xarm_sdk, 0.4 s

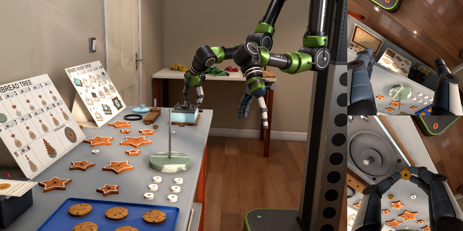R 548 58 951, -1 2 -100, -80 60 2, 16, tips 0 -17 145, 12 16 146, -12 16 146. L 336 447 983, 0 0 -100, -39 92 0, 126, tips 0 75 145, 12 -74 147, -12 -74 147. Base. Camera 574 1664 1302, 4 -97 -25, -100 -4 1
right.set_servo_cartesian([547.5, 58.0, 950.9, 179.1, 0.4, -126.8])
right.set_gripper_position(108)
right.move_thumb(0.0, -17.5, 145.0)
right.move_index(11.5, 15.7, 146.4)
right.move_middle(-11.5, 15.6, 146.4)
left.set_servo_cartesian([336.1, 446.6, 982.9, -179.9, -0.1, -157.3])
left.set_gripper_position(850)
left.move_thumb(0.0, 75.2, 145.4)
left.move_index(11.5, -74.1, 146.5)
left.move_middle(-11.5, -74.0, 146.5)
base.move(0.0, 0.0, 0.0)

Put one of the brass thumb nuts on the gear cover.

right.set_servo_cartesian([547.9, 58.2, 946.3, 179.1, 0.4, -126.8])
right.set_gripper_position(11)
right.move_thumb(0.0, -9.3, 142.4)
right.move_index(11.5, 9.7, 144.3)
right.move_middle(-11.5, 9.8, 144.3)
left.set_servo_cartesian([335.9, 446.6, 982.7, -180.0, -0.1, -157.3])
left.move_middle(-11.5, -74.1, 146.5)
base.move(0.0, -0.1, 0.0)
